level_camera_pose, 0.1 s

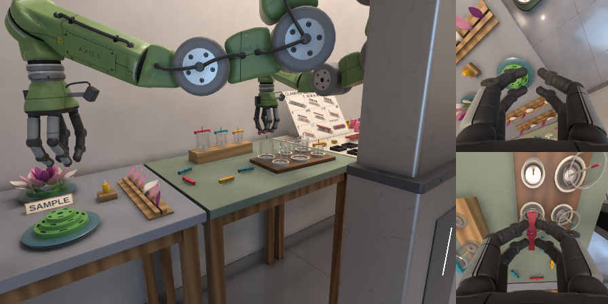R 148 207 1111, -1 100 0, 52 0 -86, 7, tips 18 -11 146, 18 12 147, -18 11 146, -18 -13 146. L -336 142 537, 0 100 0, -5 0 -100, 16, tips 18 16 146, 18 -16 146, -18 -16 146, -18 16 146. Base. Camera 1149, -1 26 97, 100 4 0
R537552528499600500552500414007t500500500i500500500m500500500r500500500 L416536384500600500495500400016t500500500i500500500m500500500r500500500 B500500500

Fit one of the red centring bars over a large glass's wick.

R537554528499600500551500414000t500510496i500485493m500486494r500513495 Li500499500m500499500r500501500
